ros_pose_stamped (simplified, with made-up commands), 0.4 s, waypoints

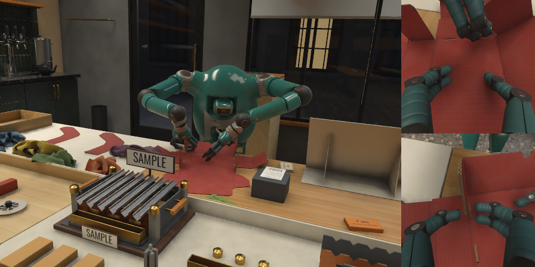R 459 -128 31, -51 4 -86, -1 100 5, 22, tips 0 -20 130, 12 19 131, -12 19 131. L 483 -12 22, 10 -66 -74, -99 -5 -9, 60, tips 0 39 145, 12 -37 146, -12 -40 147. Base. Camera 1936 220 530, -95 -18 -26, -19 98 4
right_pose: {position: {x: 0.4591, y: -0.1276, z: 0.0308}, orientation: {x: 0.014, y: -0.964, z: -0.023, w: 0.264}}
right_gripper: {position: 0.0221}
right_thumb: {thumb_x: 0.0000, thumb_y: -0.0203, thumb_z: 0.1296}
right_index: {index_x: 0.0115, index_y: 0.0189, index_z: 0.1306}
right_middle: {middle_x: -0.0115, middle_y: 0.0191, middle_z: 0.1308}
left_pose: {position: {x: 0.4833, y: -0.0118, z: 0.0224}, orientation: {x: 0.666, y: -0.655, z: 0.287, w: 0.212}}
left_gripper: {position: 0.0599}
left_thumb: {thumb_x: 0.0000, thumb_y: 0.0385, thumb_z: 0.1454}
left_index: {index_x: 0.0115, index_y: -0.0374, index_z: 0.1464}
left_middle: {middle_x: -0.0115, middle_y: -0.0396, middle_z: 0.1466}
base: {forward: 0.0000, left: 0.0000, turn_left: 0.000}

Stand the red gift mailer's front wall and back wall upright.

right_pose: {position: {x: 0.4627, y: -0.1272, z: 0.0661}, orientation: {x: 0.016, y: -0.976, z: -0.025, w: 0.217}}
right_gripper: {position: 0.0227}
right_thumb: {thumb_x: 0.0000, thumb_y: -0.0207, thumb_z: 0.1293}
right_index: {index_x: 0.0115, index_y: 0.0191, index_z: 0.1305}
right_middle: {middle_x: -0.0115, middle_y: 0.0189, middle_z: 0.1308}
left_pose: {position: {x: 0.4786, y: -0.0099, z: 0.0102}, orientation: {x: 0.665, y: -0.660, z: 0.282, w: 0.207}}
left_gripper: {position: 0.0692}
left_thumb: {thumb_x: 0.0000, thumb_y: 0.0440, thumb_z: 0.1453}
left_index: {index_x: 0.0115, index_y: -0.0361, index_z: 0.1464}
left_middle: {middle_x: -0.0115, middle_y: -0.0391, middle_z: 0.1465}
base: {forward: 0.0002, left: 0.0000, turn_left: 0.000}
